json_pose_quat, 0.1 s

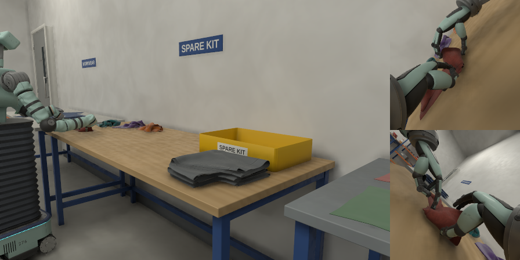R 506 -183 40, 30 60 -74, 33 66 67, 58, tips 13 4 104, 18 75 105, 4 75 105. L 435 -116 9, 18 -7 -98, -92 34 -19, 0, tips 28 -65 79, 24 -92 102, 5 -33 53. Base. Camera -671 -2087 349, 79 59 -16, 60 -80 0
{"right": {"position": [0.506, -0.183, 0.040], "rotation": [0.082, 0.213, 0.908, 0.350], "gripper": 0.058, "thumb": [0.013, 0.004, 0.104], "index": [0.018, 0.075, 0.105], "middle": [0.004, 0.075, 0.105]}, "left": {"position": [0.435, -0.116, 0.009], "rotation": [0.055, -0.567, 0.818, -0.079], "gripper": 0.000, "thumb": [0.028, -0.065, 0.079], "index": [0.024, -0.092, 0.102], "middle": [0.005, -0.033, 0.053]}, "base": [0.000, 0.000, 0.000]}

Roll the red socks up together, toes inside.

{"right": {"position": [0.506, -0.183, 0.036], "rotation": [0.078, 0.215, 0.917, 0.327], "gripper": 0.046, "thumb": [0.013, 0.011, 0.104], "index": [0.018, 0.069, 0.105], "middle": [0.004, 0.070, 0.105]}, "left": {"rotation": [0.054, -0.567, 0.818, -0.078], "index": [0.023, -0.091, 0.102]}}
